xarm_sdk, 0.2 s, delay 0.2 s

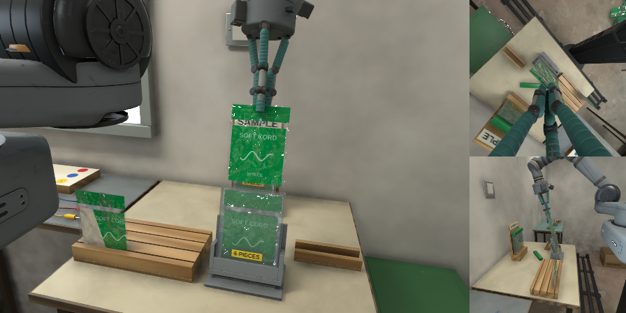R 454 -272 1135, -26 1 -97, -97 2 26, 7. Camera -135 -344 1233, 93 19 -32, 21 -98 2
arm.set_servo_cartesian([454.3, -272.1, 1135.2, 165.1, 0.0, -91.4])
arm.set_gripper_position(44)

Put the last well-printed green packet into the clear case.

arm.set_servo_cartesian([447.1, -270.6, 1117.3, 164.7, 0.1, -91.0])
arm.set_gripper_position(0)
